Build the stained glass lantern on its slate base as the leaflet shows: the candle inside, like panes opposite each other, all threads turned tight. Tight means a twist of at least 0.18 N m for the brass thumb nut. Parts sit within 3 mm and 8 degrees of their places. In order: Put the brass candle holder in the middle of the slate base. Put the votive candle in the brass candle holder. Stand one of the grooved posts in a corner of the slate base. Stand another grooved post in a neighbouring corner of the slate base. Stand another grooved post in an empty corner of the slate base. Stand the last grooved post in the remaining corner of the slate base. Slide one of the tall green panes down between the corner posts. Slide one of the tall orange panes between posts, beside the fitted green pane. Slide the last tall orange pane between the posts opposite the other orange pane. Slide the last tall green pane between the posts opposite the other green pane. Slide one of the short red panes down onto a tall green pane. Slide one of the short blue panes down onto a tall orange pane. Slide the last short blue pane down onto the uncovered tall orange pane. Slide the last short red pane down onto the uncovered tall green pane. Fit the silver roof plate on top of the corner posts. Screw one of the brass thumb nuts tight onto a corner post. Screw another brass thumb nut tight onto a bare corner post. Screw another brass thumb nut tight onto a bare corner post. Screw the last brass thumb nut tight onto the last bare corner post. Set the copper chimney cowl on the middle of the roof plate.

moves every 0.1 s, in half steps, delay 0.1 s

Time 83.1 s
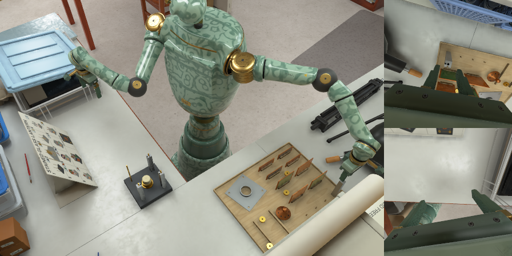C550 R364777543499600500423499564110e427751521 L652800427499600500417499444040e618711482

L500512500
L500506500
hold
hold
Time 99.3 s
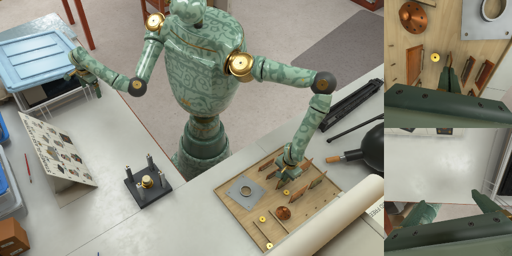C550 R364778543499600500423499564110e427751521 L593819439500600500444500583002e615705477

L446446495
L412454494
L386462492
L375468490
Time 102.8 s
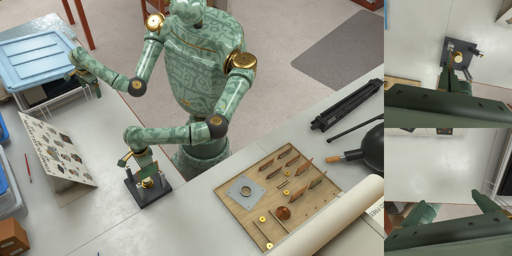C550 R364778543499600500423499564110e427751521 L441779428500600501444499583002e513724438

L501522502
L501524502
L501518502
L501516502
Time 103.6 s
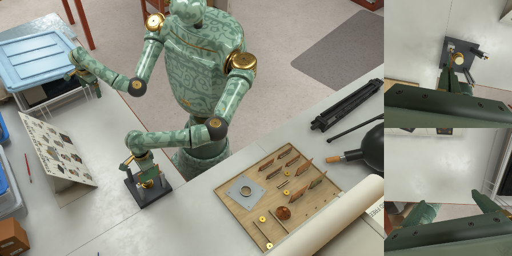C550 R364778543499600500423499564110e427751521 L441786428500600501444499583002e513728439

hold
L503516501
L503538501
L500562500
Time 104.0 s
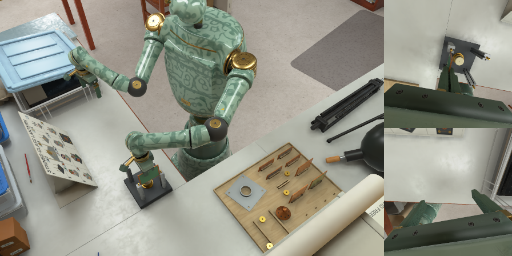C550 R364778543499600500423499564110e427751521 L441790428500600501444499583002e513730439

L500578500
L501586502
L501582502500500500500
L499566503
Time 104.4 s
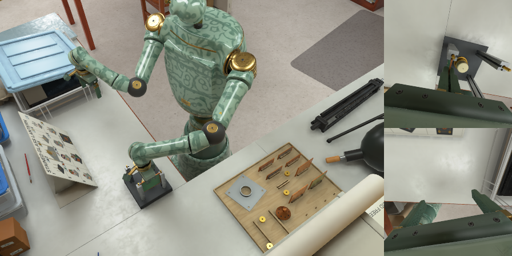C550 R364778543499600500423499564110e427751521 L441808428500600501444499583002e511739443

L500544500
L500526500
L501518502
hold
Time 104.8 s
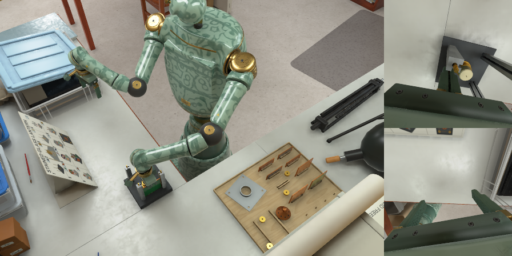C550 R364778543499600500423499564110e427751521 L441815428500600501444499583002e509743445

hold
hold
L500500500500500500524
hold
hold
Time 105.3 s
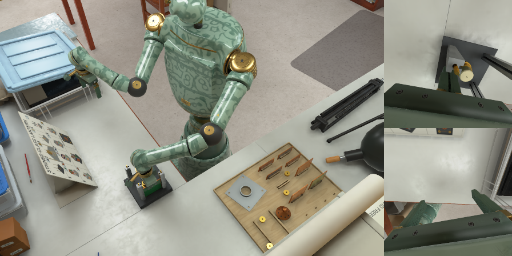C550 R364778543499600500423499564110e427751521 L441816428500600501444499583025e509743445

hold
hold
hold
L501482502
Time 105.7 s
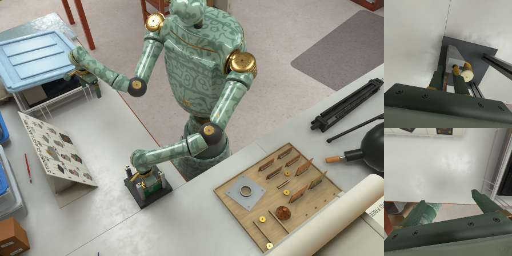C550 R364778543499600500423499564110e427751521 L441816428500600501444499583026e509743445

L501464502
L500452500
L500448500
L500446500
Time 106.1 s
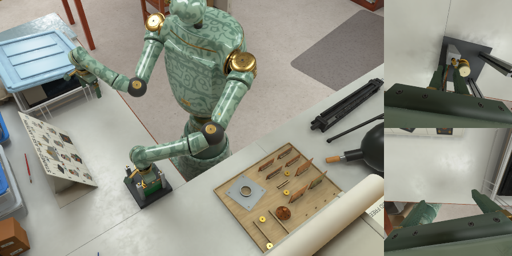C550 R364778543499600500423499564110e427751521 L441806428500600501444499583026e511739442

L503444501
L510438501e516474484
L527434501
L567452499
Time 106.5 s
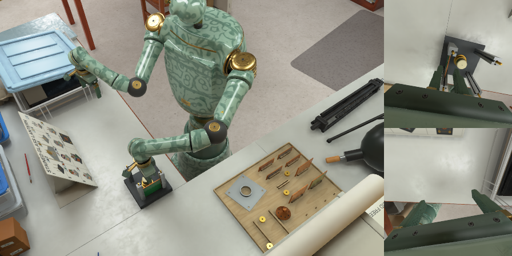C550 R364778543499600500423499564110e427751521 L443793428500600501444499583026e515733438

L606476497
L626496495
L630506497
L630510497
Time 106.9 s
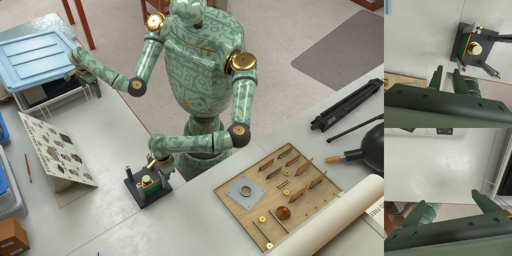C550 R364778543499600500423499564110e427751521 L468791427499600500444500583026e540731432

L631512499
L633512498
L632512496
L632510496
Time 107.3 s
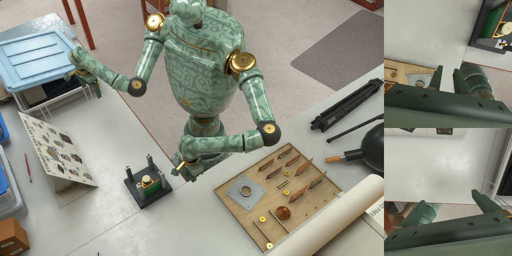C550 R364778543499600500423499564110e427751521 L496793426499600500444500583026e567729435

L631510499
L630510497
L630510497
L630510497
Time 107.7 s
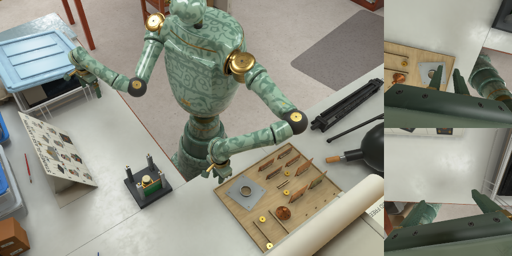C550 R364778543499600500423499564110e427751521 L524795424500600500444500583026e591723446

L630510497
L630510497
L628510497500500500500
L629508496
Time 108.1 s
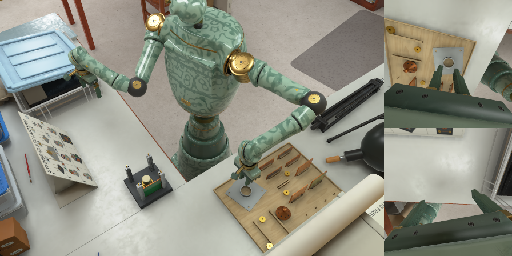C550 R364778543499600500423499564110e427751521 L552798423500600500444500583026e606713461

L630508497
L630508497e531468557
L628510497e526480550
L626510495
